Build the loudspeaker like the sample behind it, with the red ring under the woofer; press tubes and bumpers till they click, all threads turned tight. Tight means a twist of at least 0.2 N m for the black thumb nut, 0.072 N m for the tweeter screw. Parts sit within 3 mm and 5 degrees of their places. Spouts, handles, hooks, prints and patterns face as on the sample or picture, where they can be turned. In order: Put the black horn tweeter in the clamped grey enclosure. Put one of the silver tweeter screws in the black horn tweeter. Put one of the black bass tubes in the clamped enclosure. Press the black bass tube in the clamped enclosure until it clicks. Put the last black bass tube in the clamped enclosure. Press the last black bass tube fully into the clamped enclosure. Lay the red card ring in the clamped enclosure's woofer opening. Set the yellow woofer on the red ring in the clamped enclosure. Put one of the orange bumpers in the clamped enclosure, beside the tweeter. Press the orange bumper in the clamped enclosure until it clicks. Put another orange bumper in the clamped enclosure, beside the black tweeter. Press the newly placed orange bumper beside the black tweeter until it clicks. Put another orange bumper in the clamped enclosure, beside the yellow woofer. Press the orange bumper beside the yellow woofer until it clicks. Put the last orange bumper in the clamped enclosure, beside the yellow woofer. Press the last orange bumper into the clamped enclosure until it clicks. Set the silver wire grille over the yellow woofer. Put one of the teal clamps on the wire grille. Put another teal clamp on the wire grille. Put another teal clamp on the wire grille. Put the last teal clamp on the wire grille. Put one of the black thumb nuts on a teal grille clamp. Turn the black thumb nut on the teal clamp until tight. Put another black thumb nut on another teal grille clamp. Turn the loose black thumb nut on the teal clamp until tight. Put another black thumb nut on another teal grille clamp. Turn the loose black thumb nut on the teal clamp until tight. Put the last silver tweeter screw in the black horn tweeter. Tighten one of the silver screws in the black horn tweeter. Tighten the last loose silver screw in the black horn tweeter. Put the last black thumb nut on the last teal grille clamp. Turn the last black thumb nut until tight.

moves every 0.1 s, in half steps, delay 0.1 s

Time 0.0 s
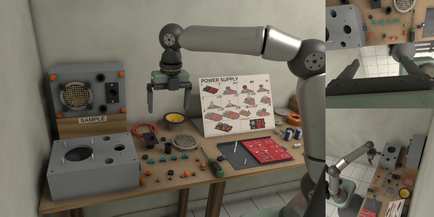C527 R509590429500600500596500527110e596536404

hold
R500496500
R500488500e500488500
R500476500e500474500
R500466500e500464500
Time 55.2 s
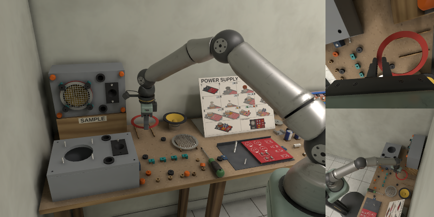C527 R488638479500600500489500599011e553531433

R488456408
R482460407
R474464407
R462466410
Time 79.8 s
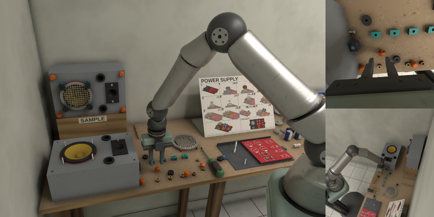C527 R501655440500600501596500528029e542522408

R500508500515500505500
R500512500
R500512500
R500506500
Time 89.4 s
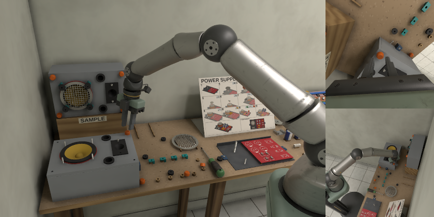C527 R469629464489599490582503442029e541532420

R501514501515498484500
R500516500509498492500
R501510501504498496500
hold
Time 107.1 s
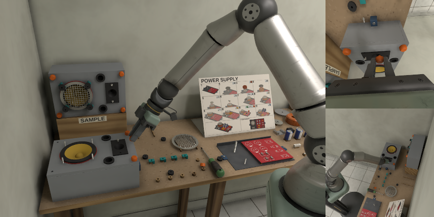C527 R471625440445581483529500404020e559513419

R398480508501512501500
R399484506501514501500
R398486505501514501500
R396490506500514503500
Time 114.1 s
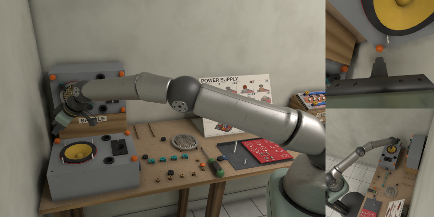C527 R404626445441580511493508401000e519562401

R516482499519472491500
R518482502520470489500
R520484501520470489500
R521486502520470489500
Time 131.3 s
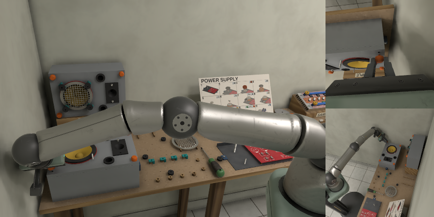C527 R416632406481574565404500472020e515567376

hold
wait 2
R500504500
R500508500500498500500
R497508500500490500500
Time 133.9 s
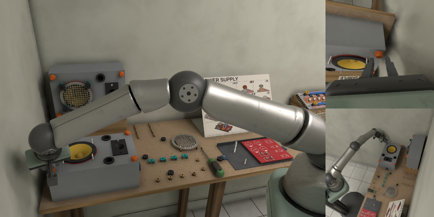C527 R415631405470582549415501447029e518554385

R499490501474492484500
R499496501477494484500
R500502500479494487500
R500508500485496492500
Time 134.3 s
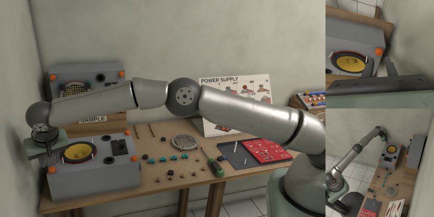C527 R415630406479593531418501442029e517560391

R500510500493498496500
R500508500497498497500
hold
hold
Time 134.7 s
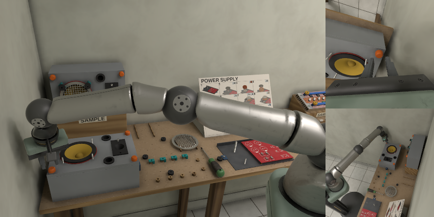C527 R415631406481595525420500441029e516566391

hold
R500500500500502500471
hold
R499508499
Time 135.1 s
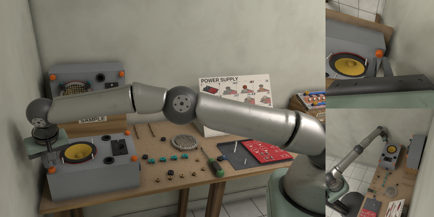C527 R415631406482595525419500441000e516566391

R500516500
R501522499
R503528500
R503540500
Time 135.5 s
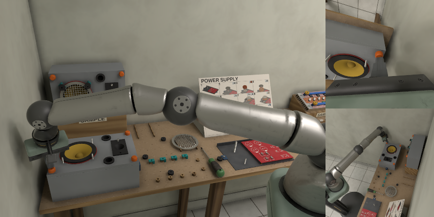C527 R415632406481595526419499441000e516567391

R503550500
R503556500
R503562500
R504564499
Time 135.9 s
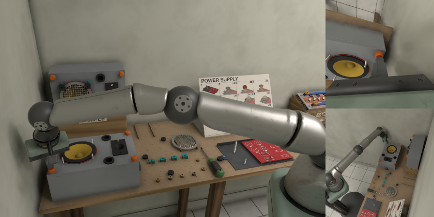C527 R415633406479594526419498442000e516566391

hold
hold
R503566500
R503570500
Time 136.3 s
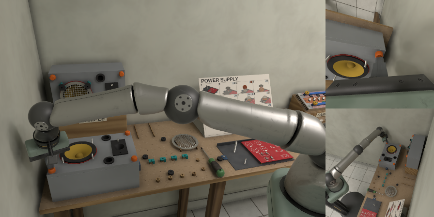C527 R415633406479594526419498442000e516566391

hold
hold
R503534500
R500500500
R501482501
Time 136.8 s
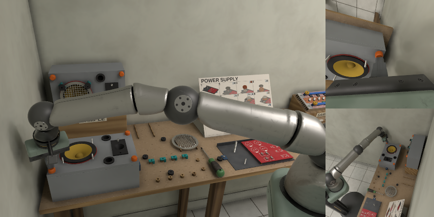C527 R415633406481595526419500441000e516567391

R503466503500502500500
R512460508497514500500
R522462515493524498500
R534462525492530500500
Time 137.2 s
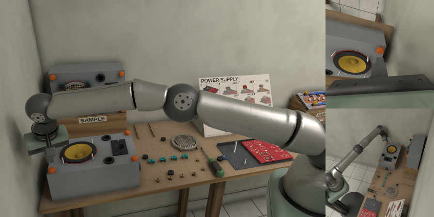C527 R417626407484595525415499447000e517562392

R548466534492534500500
R561470542493536498500
R569476548493536498510
R577484554493534498500e548432557
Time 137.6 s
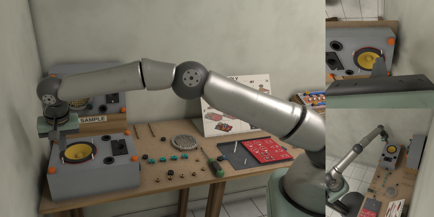C527 R428618415490597523404497471000e525545402

R583488560494534497523e552440556
R584494558494532497500
R584498558496530498536
R587502561497530497500
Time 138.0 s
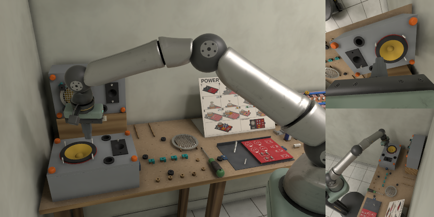C527 R445616426496598521400497494000e534535411

R586504560497528497521
R586508560497528497500
R586510560499528496500
R584512561499526496500
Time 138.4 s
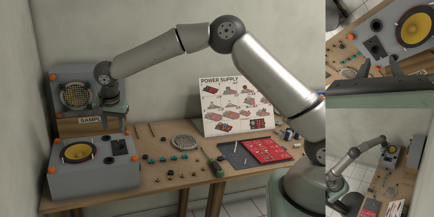C527 R467617441503598519402499519048e548523419

R584514561500526497500
R586516560500526497500
R584516558500524497500
R583520560500526497500
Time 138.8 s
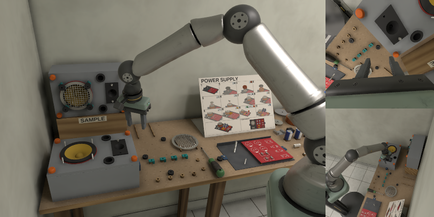C527 R483620453508598518407501536048e555519422

R584522558500526497500
R584524558502526496500
R581524558502526496500
R580528557502526496500e526504528
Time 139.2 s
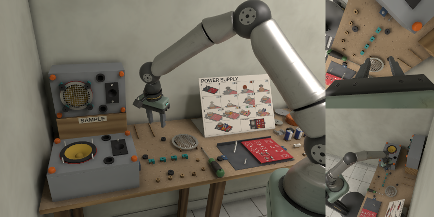C527 R503625466514598516416503554048e563516426

R583530557502528496500
R580534557503528497500
R579536555504530496500
R579540555503532494500
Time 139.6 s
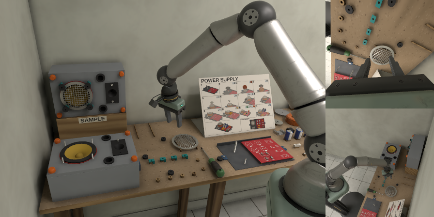C527 R523633480520597514432504573048e569518433

R576544555506532495500
R570548549506532495500
R562550543506534495500
R551550537509534495500
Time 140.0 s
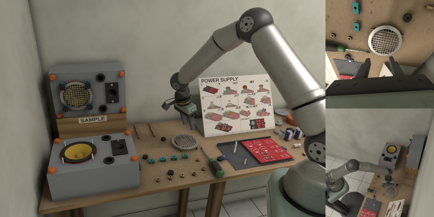C527 R538641490526596511450504586048e570523439

R539550527509530495500
R526548516504520496500
R517544512503510497500
R508532506501504499500
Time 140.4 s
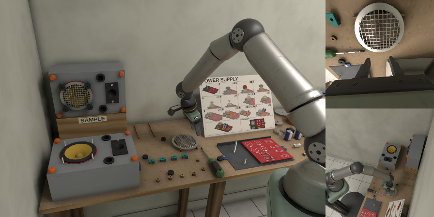C527 R547654497533594509471501596048e566533445

R501522501
hold
hold
hold
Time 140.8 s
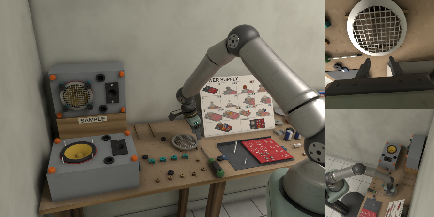C527 R548658498533594509472500596048e566535446

R500500500
R500502500
R500510500
R497518500
R492520497
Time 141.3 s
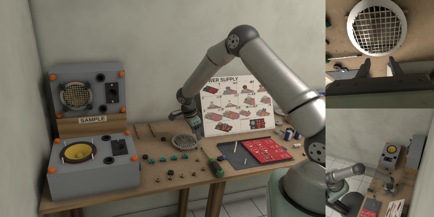C527 R548659498533594509472500596048e565536446

R485516495
R478508494
R473502492
R471502492
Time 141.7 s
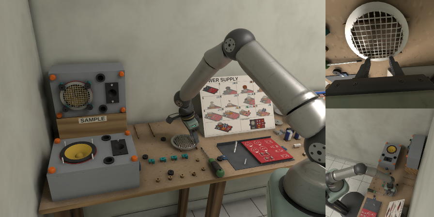C527 R545662497533594509472500596048e563538446

R472500491
R478500494
R483498497
R490486498
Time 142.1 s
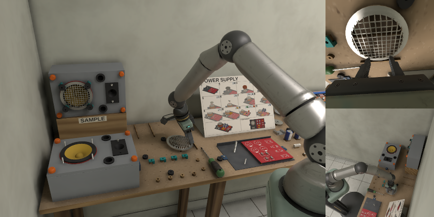C527 R539662495533594509472500596048e560539445

R496472498503502500500
R497466497507512499500
R494464497511522498500
R489466497516528496500
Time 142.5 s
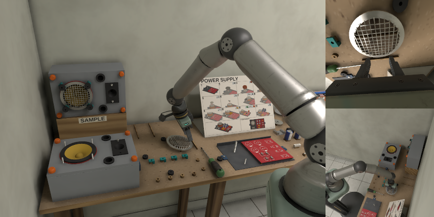C527 R537656494534593511478497598048e559535441

R485472492519530496497
R480476494520530495500
R479480492520530495490
R476484489520530498500e474504478
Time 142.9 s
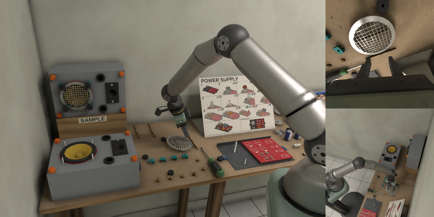C527 R534650493540590516501483598035e552534435

R475488488520530498491
R471490489520530498500
R468494486520530498500
R471498486523528498500
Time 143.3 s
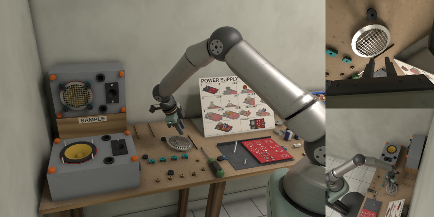C527 R528647491545587519520469593026e547535431

R471502486523528498500
R469504488523528501500
R471506489523526501500
R472510488524526499500
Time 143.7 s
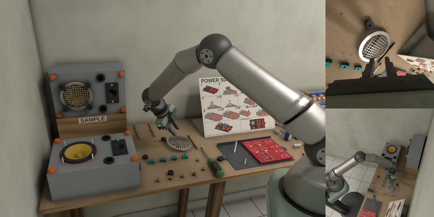C527 R521648488551583524542452577026e538541424

R472514488524526499500
R476514489524526499500
R478516491524526502500
R482520492524524502500
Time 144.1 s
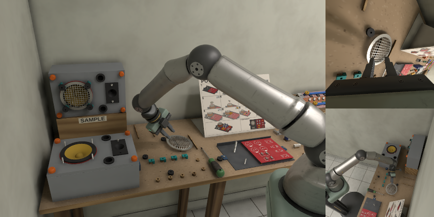C527 R515650485556578528556439557026e531549419

R486522494524522502500
R490520495520520501500
R493516498515514502500
R497518500508506500500
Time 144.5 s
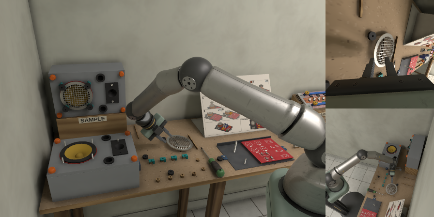C527 R512655484560574531564432536026e527556416

R499516499503502500500
R500510500
hold
hold
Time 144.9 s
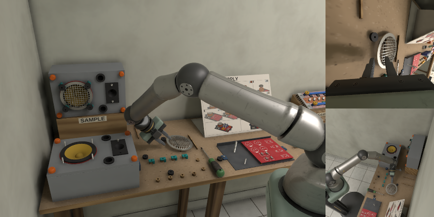C527 R512657484561573531565432533026e526558415

hold
R504508502
R508516503
R514520506
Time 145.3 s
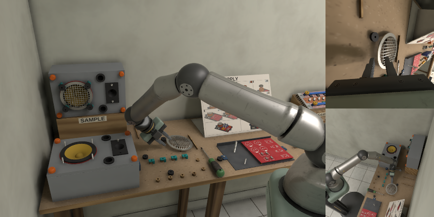C527 R513659484561573531565432533026e526559416

R515518508
R515512508
R511502506500500500497
R508490503502500496500
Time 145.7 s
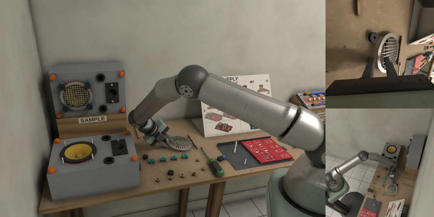C527 R516662486561573531565432533023e526559417

R504482502503500494497
R503478500505500490500
R504474502506500489496
R506474503506500489500
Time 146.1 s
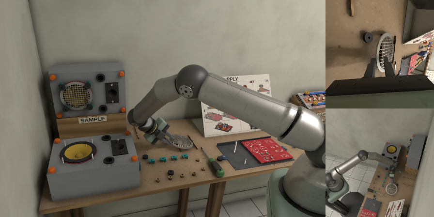C527 R517657486565568534560426531016e525559415

R507474504506500489500
R507476504508500488500
R508474506508500488500
R510478505505500490500
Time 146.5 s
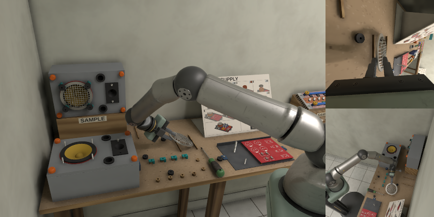C527 R518651487571560537553420527016e524560413

R508486503502500493500
hold
R500498500
R500500500500500500484
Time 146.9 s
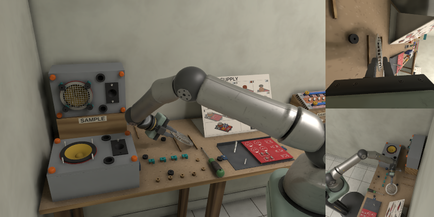C527 R519650487573557537551418526016e524560413

R500500500
hold
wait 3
R492490497
R483476491
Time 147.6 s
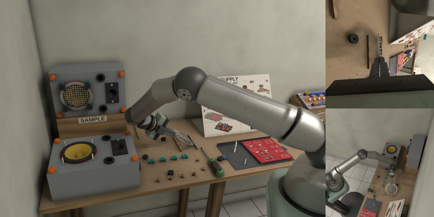C527 R519649487573557537551418526003e524559412

R482452489498494504500
R485434490496486507500
R482432484494478508500
R474440478494472511500
